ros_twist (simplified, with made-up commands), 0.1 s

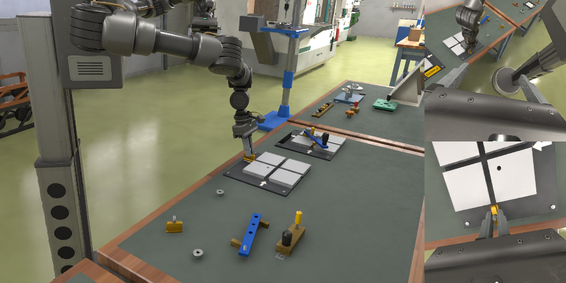R 581 -66 45, 20 -19 -96, -69 -73 0, 10. L 448 276 409, -15 -76 -63, -98 19 1, 110. Base. Camera 202 -1234 610, 18 90 -40, 98 -18 4

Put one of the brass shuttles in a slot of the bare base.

right_twist: {linear: {x: 0.009, y: -0.011, z: -0.012}, angular: {x: 0.00, y: 0.00, z: 0.00}}
right_gripper: {position: 0.000}
left_twist: {linear: {x: 0.000, y: 0.000, z: 0.000}, angular: {x: 0.00, y: 0.00, z: 0.00}}
left_gripper: {position: 0.110}
cmd_vel: {linear: {x: 0.000, y: 0.000}, angular: {z: 0.00}}
